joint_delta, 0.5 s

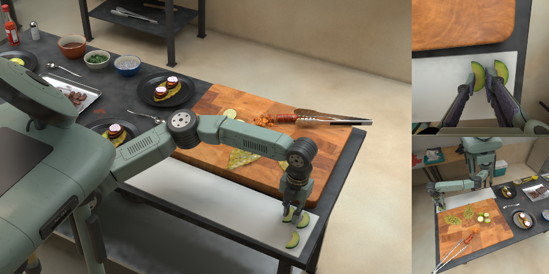R joints 28 108 91 64 74 97 -89, 522 -552 27, 0 0 -100, -9 -100 0, 20. Torso joints 533. Base. Camera -512 -810 1228, 67 36 -66, 48 -88 1

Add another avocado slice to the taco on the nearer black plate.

R463553461517462548500499
